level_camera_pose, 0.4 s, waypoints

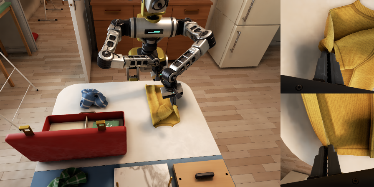R 193 806 961, 44 90 5, -89 44 -10, 4. L 216 766 745, 25 97 3, -96 26 -10, 3. Base. Camera 841, 2 68 73, 100 -3 0
R548701490544590505411544490004 L554692436525597503404526490003 B500500500

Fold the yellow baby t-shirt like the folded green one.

R546701490555583505417555491006 L546694435532595504406532490001
